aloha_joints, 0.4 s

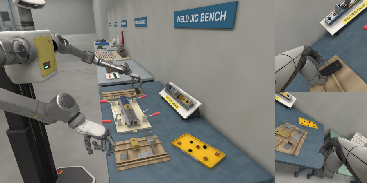R joints 7 96 -48 122 22 -33 80, 489 -499 187, 0 0 -100, 100 -9 0, 58, tips 13 14 134, 25 88 136, 6 88 136, -11 44 71. L joints 24 61 -40 73 53 -33 25, 660 590 69, 3 -1 -100, -99 -10 -3, 52, tips 13 -17 134, 25 -85 136, 7 -85 136, -11 -43 72. Torso joints 914. Base. Camera 633 -1065 649, 2 93 -36, 100 -3 -3
[0.419, 1.067, -0.697, 1.276, 0.921, -0.580, 0.445, 0.50, 0.013, -0.017, 0.134, 0.025, -0.085, 0.136, 0.007, -0.085, 0.136, -0.011, -0.043, 0.072, 0.116, 1.668, -0.832, 2.122, 0.386, -0.572, 1.395, 0.56, 0.013, 0.014, 0.134, 0.025, 0.088, 0.136, 0.006, 0.088, 0.136, -0.011, 0.044, 0.071, 0.914, 0.000, 0.000, 0.000]

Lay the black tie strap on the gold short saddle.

[0.457, 1.039, -0.726, 1.162, 1.006, -0.528, 0.331, 0.49, 0.013, -0.017, 0.134, 0.025, -0.085, 0.136, 0.007, -0.085, 0.136, -0.011, -0.043, 0.072, 0.114, 1.669, -0.831, 2.122, 0.384, -0.570, 1.397, 0.56, 0.012, 0.014, 0.134, 0.025, 0.088, 0.136, 0.006, 0.089, 0.136, -0.011, 0.044, 0.071, 0.914, 0.000, 0.000, 0.000]
